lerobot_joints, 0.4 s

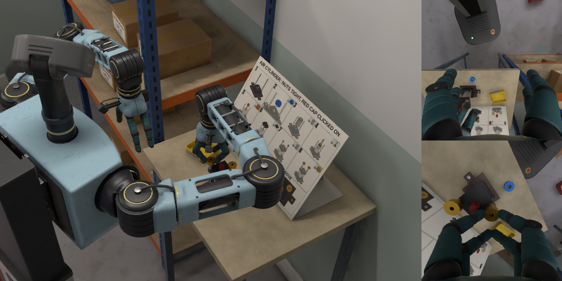R joints 90 34 -89 106 87 -87 -58, 448 -74 130, 6 5 -100, -65 76 0, 18, tips 19 -17 131, 19 17 131, -19 6 127, -19 -6 127. L joints 91 32 -69 131 105 -105 -5, 290 67 231, 0 0 -100, 27 96 0, 112, tips 19 66 131, 19 -66 131, -19 -66 131, -19 66 131. Torso joints 662. Base. Camera -340 -859 1255, 51 51 -69, 71 -70 1
{"right_j1.pos": 89.6, "right_j2.pos": 34.0, "right_j3.pos": -89.4, "right_j4.pos": 106.4, "right_j5.pos": 87.2, "right_j6.pos": -86.7, "right_j7.pos": -57.9, "right_grip.pos": 16, "right_thumb_x.pos": 18.9, "right_thumb_y.pos": -17.3, "right_thumb_z.pos": 130.9, "right_index_x.pos": 18.6, "right_index_y.pos": 17.1, "right_index_z.pos": 131.0, "right_middle_x.pos": -18.6, "right_middle_y.pos": 5.7, "right_middle_z.pos": 126.6, "right_ring_x.pos": -18.6, "right_ring_y.pos": -5.6, "right_ring_z.pos": 126.6, "left_j1.pos": 91.1, "left_j2.pos": 32.0, "left_j3.pos": -69.2, "left_j4.pos": 130.9, "left_j5.pos": 104.9, "left_j6.pos": -105.4, "left_j7.pos": -4.6, "left_grip.pos": 100, "left_thumb_x.pos": 18.6, "left_thumb_y.pos": 66.0, "left_thumb_z.pos": 131.1, "left_index_x.pos": 18.6, "left_index_y.pos": -66.1, "left_index_z.pos": 131.0, "left_middle_x.pos": -18.6, "left_middle_y.pos": -66.1, "left_middle_z.pos": 131.0, "left_ring_x.pos": -18.6, "left_ring_y.pos": 66.0, "left_ring_z.pos": 131.1, "t1.pos": 661.9, "forward.pos": 0.0, "left.pos": 0.0, "turn_left.pos": 0.0}

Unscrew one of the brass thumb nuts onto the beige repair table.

{"right_j1.pos": 87.9, "right_j2.pos": 34.0, "right_j3.pos": -87.4, "right_j4.pos": 106.6, "right_j5.pos": 91.1, "right_j6.pos": -87.7, "right_j7.pos": -121.1, "right_grip.pos": 3, "right_thumb_x.pos": 18.5, "right_thumb_y.pos": -1.2, "right_thumb_z.pos": 124.0, "right_index_x.pos": 18.6, "right_index_y.pos": -8.4, "right_index_z.pos": 119.2, "right_middle_x.pos": -18.6, "right_middle_y.pos": -4.9, "right_middle_z.pos": 120.9, "right_ring_x.pos": -18.6, "right_ring_y.pos": 5.0, "right_ring_z.pos": 120.9, "left_j1.pos": 91.1, "left_j2.pos": 32.1, "left_j3.pos": -69.2, "left_j4.pos": 131.0, "left_j5.pos": 104.9, "left_j6.pos": -105.4, "left_j7.pos": -4.6, "left_grip.pos": 100, "left_thumb_x.pos": 18.6, "left_thumb_y.pos": 66.0, "left_thumb_z.pos": 131.1, "left_index_x.pos": 18.6, "left_index_y.pos": -66.1, "left_index_z.pos": 131.0, "left_middle_x.pos": -18.6, "left_middle_y.pos": -66.1, "left_middle_z.pos": 131.0, "left_ring_x.pos": -18.6, "left_ring_y.pos": 66.0, "left_ring_z.pos": 131.1, "t1.pos": 661.7, "forward.pos": 0.0, "left.pos": 0.1, "turn_left.pos": 0.0}
